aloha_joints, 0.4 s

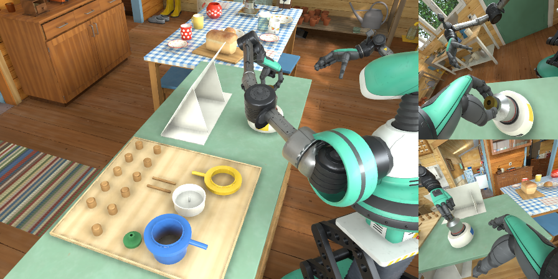R joints 75 40 -30 67 -78 80 -172, 635 -200 202, -27 71 -65, 92 39 4, 96, tips 15 -12 123, 21 106 124, 4 106 125, -13 107 122, -28 104 102. L joints 109 17 -79 40 119 -93 -71, 632 80 183, -1 1 -100, 17 99 1, 26, tips 17 -26 124, 24 -66 124, 7 -68 125, -10 -43 56, -22 -41 51. Torso joints 167. Base. Camera -384 715 858, 73 -27 -63, -35 -94 0
[1.897, 0.294, -1.373, 0.702, 2.078, -1.615, -1.245, 0.27, 0.017, -0.026, 0.124, 0.024, -0.066, 0.124, 0.007, -0.068, 0.125, -0.010, -0.043, 0.056, -0.022, -0.041, 0.051, 1.317, 0.704, -0.532, 1.166, -1.367, 1.399, -3.010, 1.00, 0.015, -0.012, 0.123, 0.021, 0.106, 0.124, 0.004, 0.106, 0.125, -0.013, 0.107, 0.122, -0.028, 0.104, 0.102, 0.167, 0.000, 0.000, 0.000]

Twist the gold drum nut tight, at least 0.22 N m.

[1.884, 0.440, -1.383, 0.971, 2.015, -1.410, -0.910, 0.31, 0.018, -0.024, 0.124, 0.024, -0.068, 0.125, 0.007, -0.070, 0.125, -0.010, -0.044, 0.056, -0.021, -0.041, 0.051, 1.316, 0.704, -0.532, 1.169, -1.367, 1.399, -3.008, 1.00, 0.015, -0.012, 0.123, 0.021, 0.106, 0.124, 0.004, 0.106, 0.125, -0.013, 0.107, 0.122, -0.028, 0.104, 0.102, 0.167, 0.000, 0.000, -0.001]
